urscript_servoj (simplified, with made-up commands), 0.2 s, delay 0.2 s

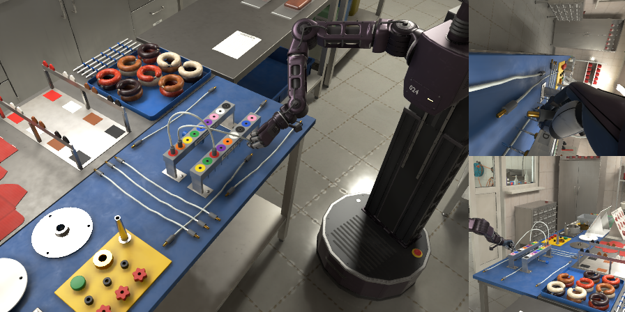R joints 84 55 -117 104 5 -54 42, 574 -285 80, 45 -63 -63, 81 59 -1, 0, tips 11 36 103, 20 44 105, 5 43 104, -9 36 47, -19 36 43. Torso joints 747. Base. Camera 1190 497 1077, -39 -56 -73, -82 57 0
servoj([1.4589, 0.9545, -2.0455, 1.8159, 0.0904, -0.9421, 0.7372])
rq_move(255)
set_thumb([0.011, 0.036, 0.103])
set_index([0.020, 0.044, 0.105])
set_middle([0.005, 0.043, 0.104])
set_ring([-0.009, 0.036, 0.047])
set_little([-0.019, 0.036, 0.043])
set_torso([0.747])
set_base([0.000, 0.000, 0.0000])

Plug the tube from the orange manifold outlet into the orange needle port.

servoj([1.4107, 0.9559, -2.0930, 1.7787, 0.0820, -0.8339, 0.7568])
set_thumb([0.015, 0.047, 0.099])
set_index([0.018, 0.036, 0.102])
set_middle([0.004, 0.040, 0.102])
set_little([-0.018, 0.036, 0.043])
set_torso([0.748])
set_base([0.000, 0.000, -0.0001])
